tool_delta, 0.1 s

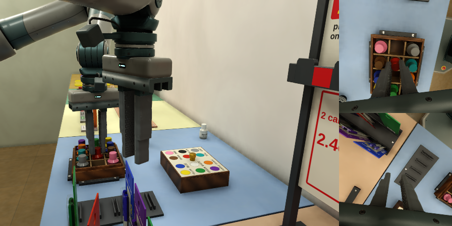R -55 185 430, 0 100 0, -69 0 72, 26. L -195 288 690, 0 100 0, -85 0 -53, 18. Base. Camera 353, 1 25 97, 100 -3 0

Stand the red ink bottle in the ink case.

R500500500 L500500503500500500482 B500500500
